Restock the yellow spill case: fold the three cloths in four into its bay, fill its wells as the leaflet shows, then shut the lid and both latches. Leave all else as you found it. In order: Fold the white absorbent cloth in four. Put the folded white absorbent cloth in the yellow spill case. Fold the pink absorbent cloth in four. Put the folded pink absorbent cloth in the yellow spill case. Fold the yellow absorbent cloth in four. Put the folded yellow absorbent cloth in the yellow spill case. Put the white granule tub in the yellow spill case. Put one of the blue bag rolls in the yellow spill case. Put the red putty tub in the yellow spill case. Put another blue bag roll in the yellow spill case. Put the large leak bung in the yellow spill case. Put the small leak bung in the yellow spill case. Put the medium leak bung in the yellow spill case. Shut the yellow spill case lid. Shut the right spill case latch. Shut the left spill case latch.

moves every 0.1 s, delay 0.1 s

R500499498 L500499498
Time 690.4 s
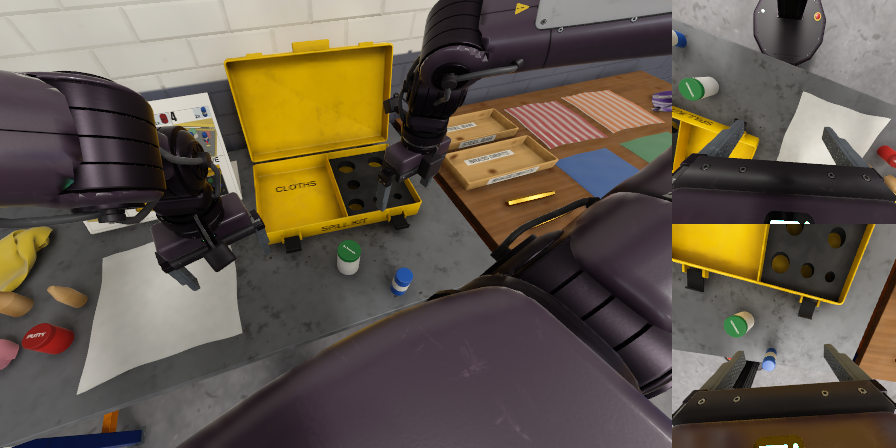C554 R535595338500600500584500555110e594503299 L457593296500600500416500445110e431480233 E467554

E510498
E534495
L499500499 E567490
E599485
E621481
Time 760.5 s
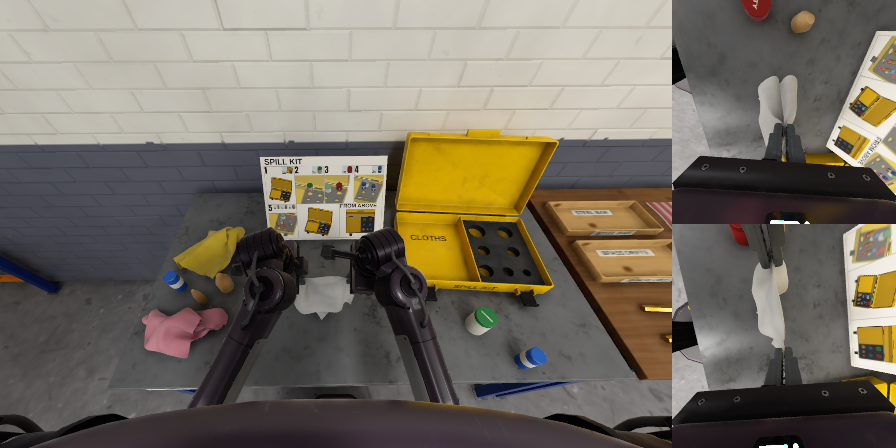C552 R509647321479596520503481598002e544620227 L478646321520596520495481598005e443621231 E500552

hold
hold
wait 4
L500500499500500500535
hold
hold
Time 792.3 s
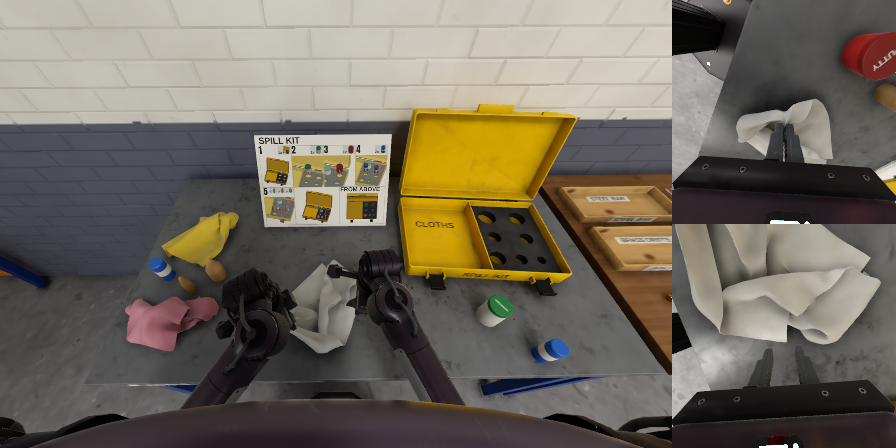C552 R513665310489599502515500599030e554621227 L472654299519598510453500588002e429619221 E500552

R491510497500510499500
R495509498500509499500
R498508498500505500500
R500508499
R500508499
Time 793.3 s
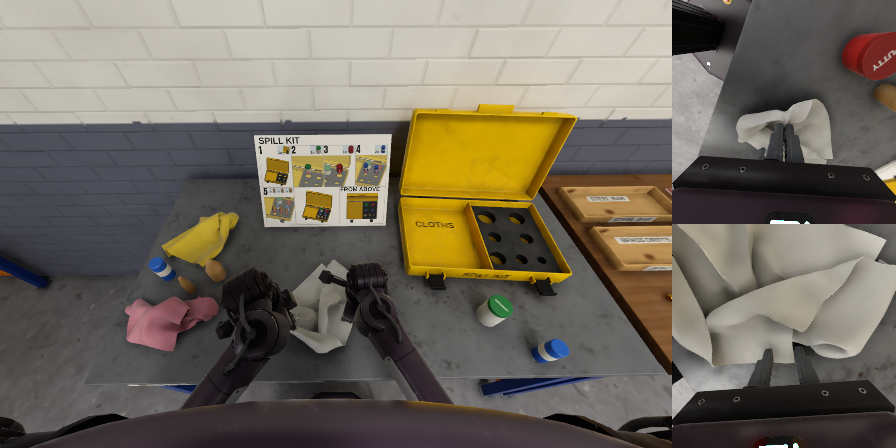C552 R510674310490599503528500596030e553621227 L472654299519598510453500588002e429619221 E500552

hold
hold
R501502499501500500490
R501502499501500500490
R501502499500500500490
hold
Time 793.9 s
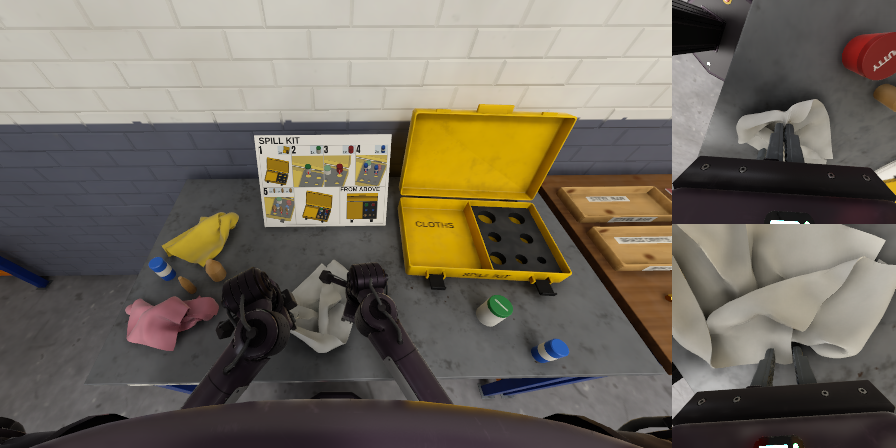C552 R510673310490599503528500596021e553621227 L472654299519598510453500588002e429619221 E500552

R500502499500500500497
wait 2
R501502499501500500496
R501502499501500500508
hold
R501502499500500500493
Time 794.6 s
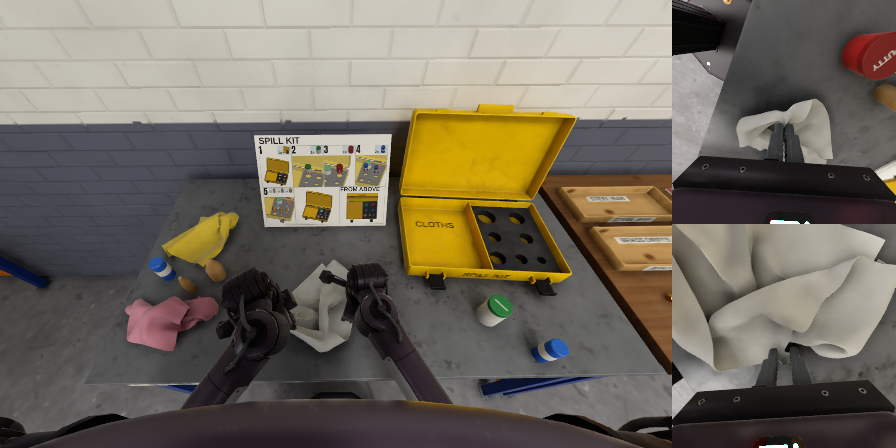C552 R510673310490599503529500596017e553621227 L473654299519598510453500588002e429619221 E500552

hold
hold
hold
hold
hold
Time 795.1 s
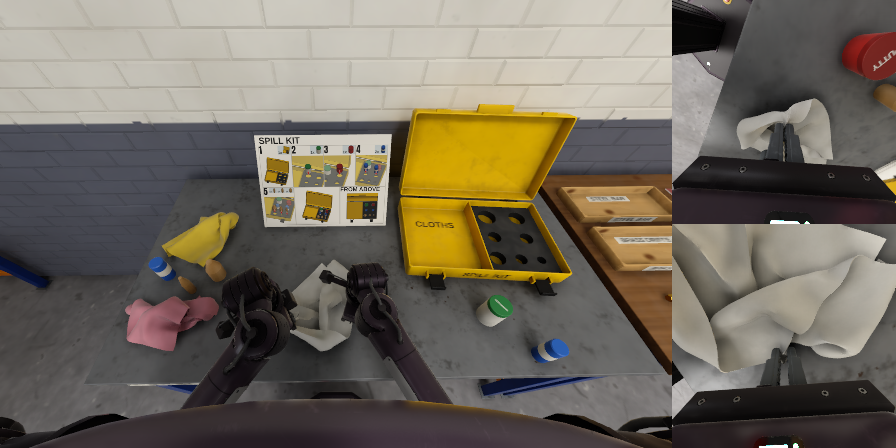C552 R510673310489599503529500596009e553621227 L472654299519598510453500588002e429619221 E500552

R501502499500500499495
R501502499500500499495
hold
hold
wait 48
R504491504502504502500 L498499510501498500500
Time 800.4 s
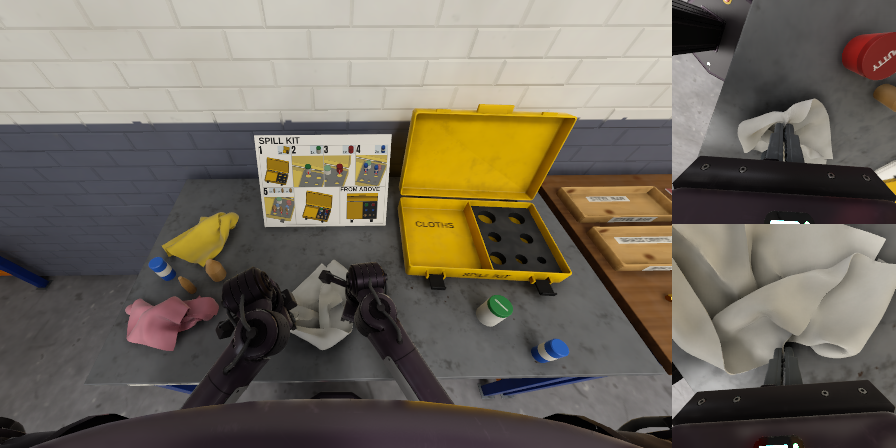C552 R510673310490599503529500596003e554621227 L472654299519598510453500588002e429619221 E500552

R507480509503508503500 L496498520501495500500
R507474511503510503500 L495495524502494500500
R508474511503510503500 L495494523502494500500
R507474511503510503500 L495493522502494500500
R506474511503510503500 L496492521502495500500
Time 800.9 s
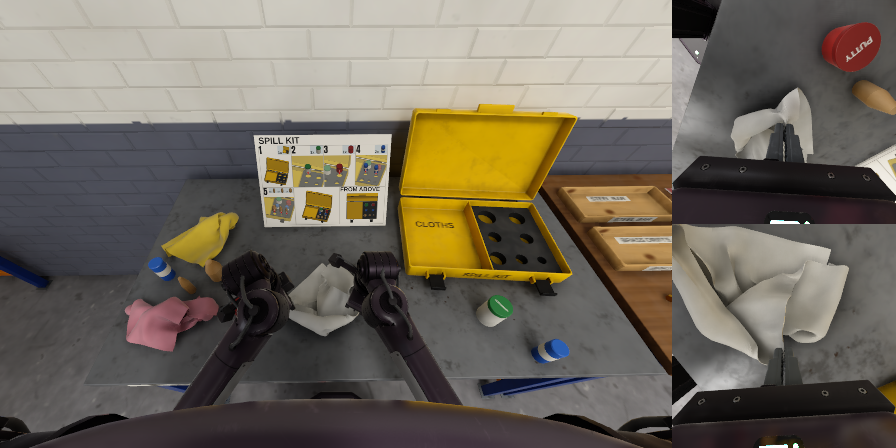C552 R513661316486598511546497589003e554621227 L470652311518597515444498583002e432620228 E500552

R506475513503510503500e504501512 L496491521502495500500
R507476513503510503500 L496491521502494500500
R506476514503510503500 L496490520502494500500
R506475514503510503500 L496489519502494500500
R505476514504510504500 L497487519504493498500e504499516
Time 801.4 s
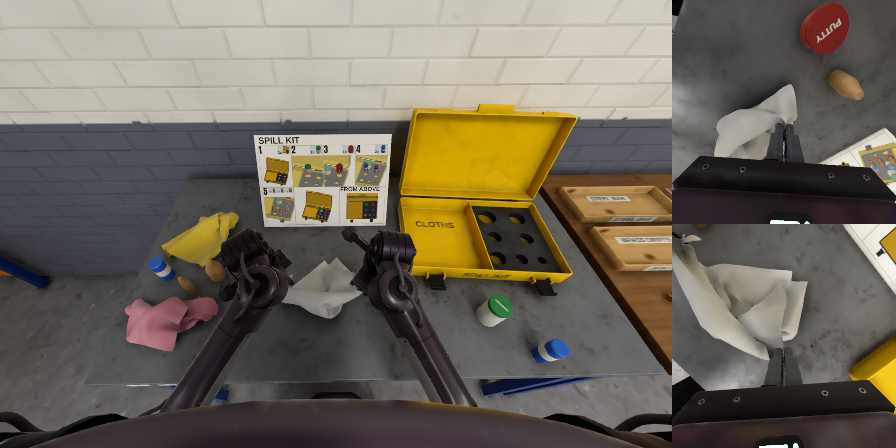C552 R517647323483597519562495578003e556621233 L467647323516597520435495576002e433620238 E500552

R505477515505511505500 L497486519505491496500
R505477516506511505500 L498483519505489495500
R505477518506510505500 L498481519506489495500
R505478519505510505500 L498479519506490495500
R504478519505511505500 L498476519506490495500
